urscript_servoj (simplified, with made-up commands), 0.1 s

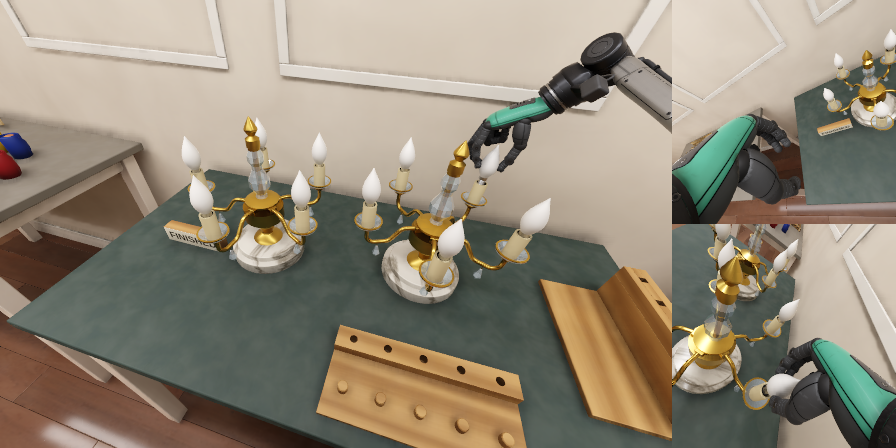R joints 99 62 -72 50 108 -86 -56, 578 -479 256, -5 0 -100, 70 72 -4, 28, tips 15 25 124, 24 67 126, 7 68 125, -10 43 56, -22 42 51. L joints 123 61 -74 86 90 -92 14, 537 326 462, 0 0 -100, -98 21 0, 43, tips 15 -18 124, 24 -76 125, 6 -76 125, -10 -40 66, -21 -39 59. Torso joints 219. Base. Head -14 32. Camera 156 -22 517, 73 -21 -65, -24 -97 4
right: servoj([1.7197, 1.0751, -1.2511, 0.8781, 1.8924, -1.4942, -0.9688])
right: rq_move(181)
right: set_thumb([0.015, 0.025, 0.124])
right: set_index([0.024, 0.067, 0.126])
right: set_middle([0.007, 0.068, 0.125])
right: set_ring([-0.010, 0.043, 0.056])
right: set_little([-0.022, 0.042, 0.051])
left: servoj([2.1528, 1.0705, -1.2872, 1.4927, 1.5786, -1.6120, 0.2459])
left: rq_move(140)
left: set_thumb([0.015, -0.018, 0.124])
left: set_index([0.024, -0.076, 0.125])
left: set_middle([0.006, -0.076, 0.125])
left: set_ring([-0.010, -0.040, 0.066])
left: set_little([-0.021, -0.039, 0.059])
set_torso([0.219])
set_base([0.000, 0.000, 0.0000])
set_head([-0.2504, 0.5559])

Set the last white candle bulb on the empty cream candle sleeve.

right: servoj([1.6921, 1.2290, -1.2712, 1.1886, 1.7349, -1.2818, -0.4337])
right: rq_move(221)
right: set_thumb([0.016, 0.039, 0.121])
right: set_index([0.023, 0.060, 0.124])
right: set_middle([0.007, 0.064, 0.123])
right: set_ring([-0.010, 0.043, 0.055])
right: set_little([-0.021, 0.042, 0.051])
left: set_index([0.024, -0.075, 0.125])
left: set_little([-0.022, -0.039, 0.059])
set_base([0.000, 0.000, -0.0001])
